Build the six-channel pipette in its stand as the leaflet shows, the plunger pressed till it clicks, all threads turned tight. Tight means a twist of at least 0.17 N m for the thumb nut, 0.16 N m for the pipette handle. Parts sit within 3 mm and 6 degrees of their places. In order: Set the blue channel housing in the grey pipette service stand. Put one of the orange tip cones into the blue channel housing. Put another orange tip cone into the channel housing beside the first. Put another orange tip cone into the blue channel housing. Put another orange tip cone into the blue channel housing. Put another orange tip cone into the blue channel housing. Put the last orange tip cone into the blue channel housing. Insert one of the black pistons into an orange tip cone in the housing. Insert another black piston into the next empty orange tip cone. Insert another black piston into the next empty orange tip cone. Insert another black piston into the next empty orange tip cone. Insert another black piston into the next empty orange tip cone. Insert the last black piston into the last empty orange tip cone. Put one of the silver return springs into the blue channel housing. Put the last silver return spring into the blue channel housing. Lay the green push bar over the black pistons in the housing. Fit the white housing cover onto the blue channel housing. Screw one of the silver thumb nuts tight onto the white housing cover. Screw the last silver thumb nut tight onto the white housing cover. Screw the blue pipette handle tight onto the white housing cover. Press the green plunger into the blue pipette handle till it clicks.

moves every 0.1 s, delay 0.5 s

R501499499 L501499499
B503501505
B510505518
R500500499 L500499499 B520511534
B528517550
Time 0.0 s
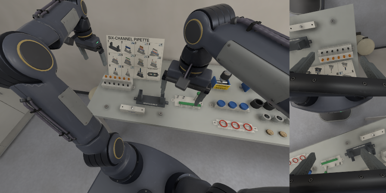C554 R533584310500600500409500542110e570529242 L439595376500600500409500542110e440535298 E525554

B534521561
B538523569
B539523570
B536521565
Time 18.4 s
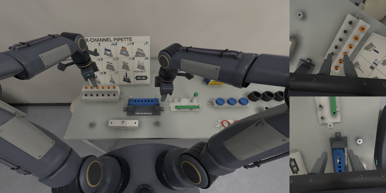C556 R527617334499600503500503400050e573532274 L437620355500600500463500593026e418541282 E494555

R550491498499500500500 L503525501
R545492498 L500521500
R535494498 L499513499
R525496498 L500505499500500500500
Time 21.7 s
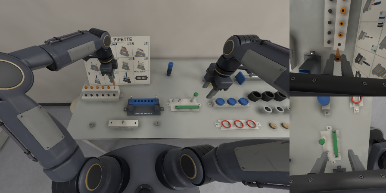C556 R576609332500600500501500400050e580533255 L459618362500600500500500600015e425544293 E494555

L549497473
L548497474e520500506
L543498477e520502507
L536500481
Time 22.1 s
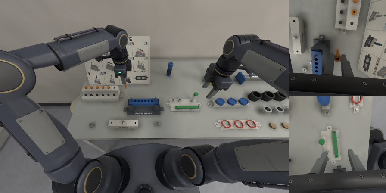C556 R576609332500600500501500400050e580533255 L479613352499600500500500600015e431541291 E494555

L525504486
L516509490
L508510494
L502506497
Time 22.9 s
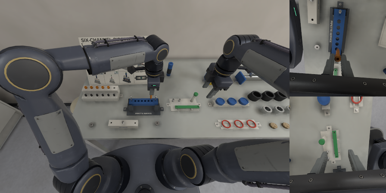C556 R576609332500600500501500400050e580533256 L511614335500600500500500600015e446540295 E494555

L500501499
L500503499
L500508499
L499513499
L499520499
L499525499
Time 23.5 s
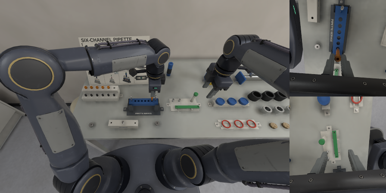C556 R576609332500600500501500400050e580533256 L512615334500600500500500600015e446541295 E494555

L499525499
L499521499
L499513499
L499507499
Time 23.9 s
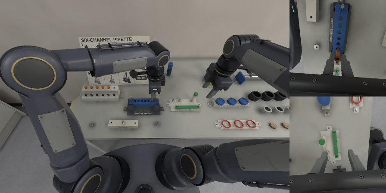C556 R576609332500600500501500400050e580533256 L512619334500600500500500600015e447541296 E494555

hold
hold
L500500499500500500511
hold
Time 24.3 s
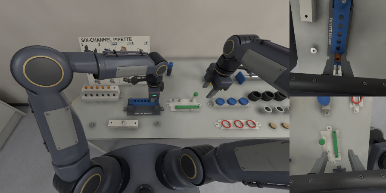C556 R576609332500600500501500400050e580533255 L512629334500600499500501600015e448543299 E494555

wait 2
L499500499
hold
L499497499
L499488499
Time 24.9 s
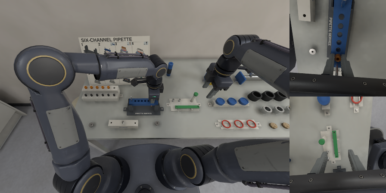C556 R576609332500600500501500400050e580533256 L512630334500600500500500600015e449543299 E494555

L497477500
L484473506
L469477513
L457488518
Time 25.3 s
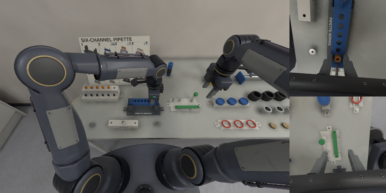C556 R576609332500600500501500400050e580533256 L512631334500600500500500600026e448544299 E494555

L452497520
L450503521
L449505521
L449506521
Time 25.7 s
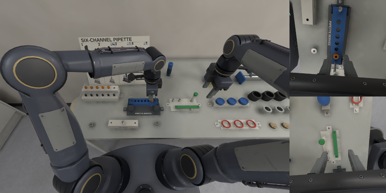C556 R576609332500600500501500400050e579533256 L508622336500600500500500600026e446542297 E494555

L450505521
L451505521
L450505521
L452505520
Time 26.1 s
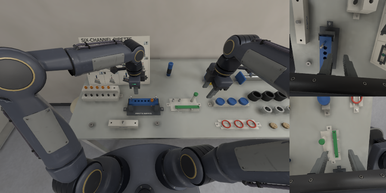C556 R576609332500600500501500400050e580533256 L491621344500600499500501600026e435541293 E494555

L453506520
L460509517
L469513512
L480519507
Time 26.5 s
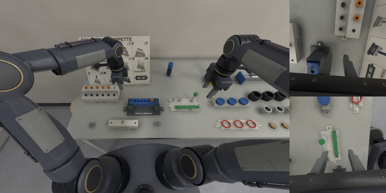C556 R576609332500600500501500400050e580533255 L471623353500600499500501600026e427542292 E494555

L490523504
L496524501
L499520500
L500514499
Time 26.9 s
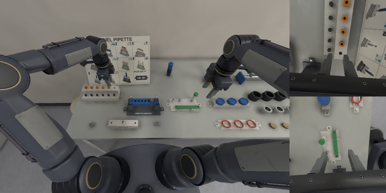C556 R576609332500600500501500400050e580533255 L450627362500600499500501600026e421545293 E494555

L500506499
L500502499
hold
hold
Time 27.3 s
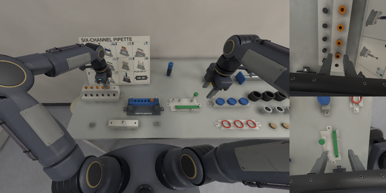C556 R576609332500600500501500400050e580533255 L446637364500600499500501600026e419548296 E494555

L500499499500500500485
hold
hold
hold
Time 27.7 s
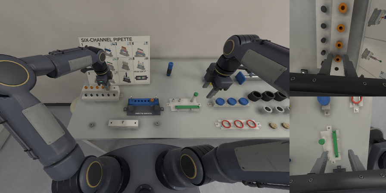C556 R576609332500600500501500400050e580533255 L446639364500600500500500600026e419549298 E494555

hold
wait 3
L500487499
L500474499
L500459500
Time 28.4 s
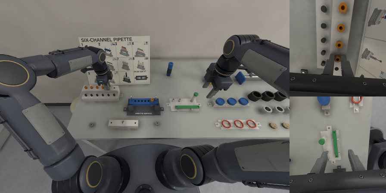C556 R576609332500600500501500400050e580533255 L446639364500600500500500600015e419549298 E494555

L502452498
L514453493
L527461487
L539474481
L546486477
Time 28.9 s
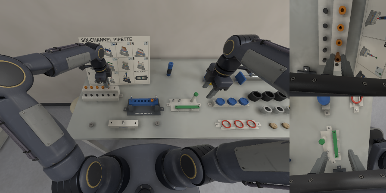C556 R576609332500600500501500400050e580533255 L446632364500600500500500600015e419548296 E494555

L549492475e511494497
L549494475e511496500
L549495475
L549495475
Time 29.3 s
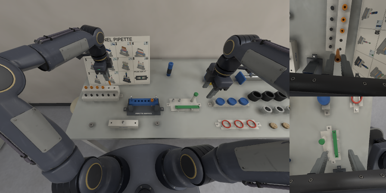C556 R576609332500600500501500400050e580533255 L454615360500600500500500600015e422543290 E494555

L550495475
L550495475
L546496477
L540497480
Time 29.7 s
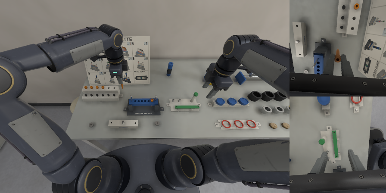C556 R576609332500600500501500400050e580533256 L472612352499600500500500600015e427540289 E494555

L531502484
L523507488
L512514493
L504516497
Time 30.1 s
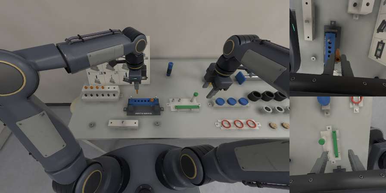C556 R576609332500600500501500400050e580533256 L495610340499600500500500600015e435539290 E494555

L499511499
hold
hold
hold
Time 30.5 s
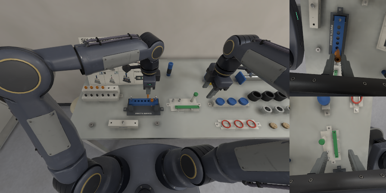C556 R576609332500600500501500400050e580533256 L507611334500600500500500600015e442539292 E494555

hold
L499502499
L499504499
L499509499
L499513499
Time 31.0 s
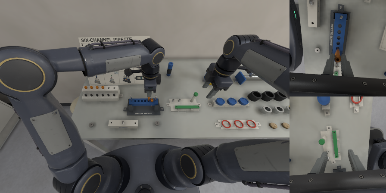C556 R576609332500600500501500400050e580533256 L508615334500600500500500600015e443540293 E494555

L499520499
L499525499
L499525499
L500520499
L500513499
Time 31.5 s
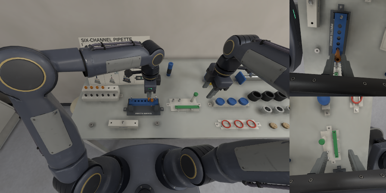C556 R576609332500600500501500400050e580533256 L508617334500600499500501600015e443540294 E494555

L499507499
hold
hold
L499500499501500500511
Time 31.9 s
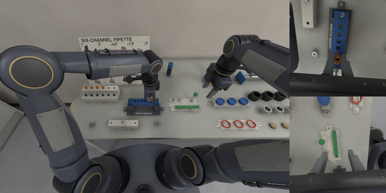C556 R576609332500600500501500400050e580533256 L507627334500600499500501600015e444542297 E494555

hold
hold
hold
L499493499
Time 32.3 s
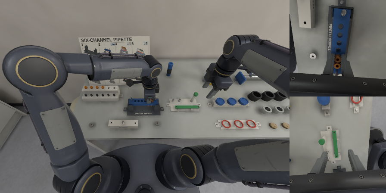C556 R576609332500600500501500400050e580533256 L508631334500600500500500600015e445543298 E494555

L499480499
L493469502
L480463508
L465468514
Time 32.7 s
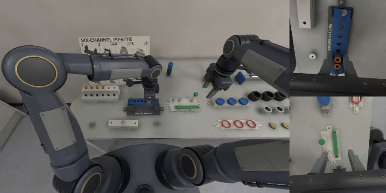C556 R576609332500600500501500400050e580533256 L507631334500600500500500600026e445542298 E494555

L454482518
L449493520
L446498521
L446499521
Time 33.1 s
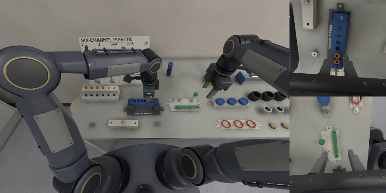C556 R576609332500600500501500400050e579533256 L506622335500600500500500600026e443541295 E494555

L445500522
L446500522
L448499521
L447500520
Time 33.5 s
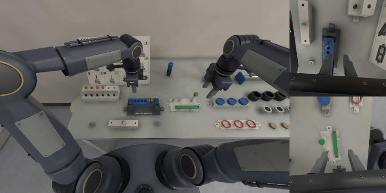C556 R576609332500600500501500400050e580533256 L490615342500600500500500600026e434539290 E494555

L447501521
L451509520
L458522517
L470534511
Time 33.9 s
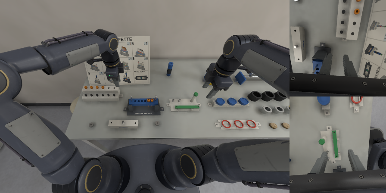C556 R576609332500600500501500400050e580533256 L467615351500600500500500600026e425540287 E494555

L484543506
L494542501500500500500
L499534500e494511512
L500522499
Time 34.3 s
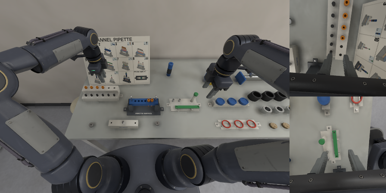C556 R576609332500600500501500400050e580533255 L444618361500600500500500600026e420543288 E494555

L500510499
L500504499
hold
hold
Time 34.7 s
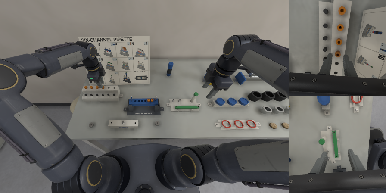C556 R576609332500600500501500400050e580533255 L437635364500600500500500600026e416548293 E494555

L500499499500500500485
hold
hold
hold
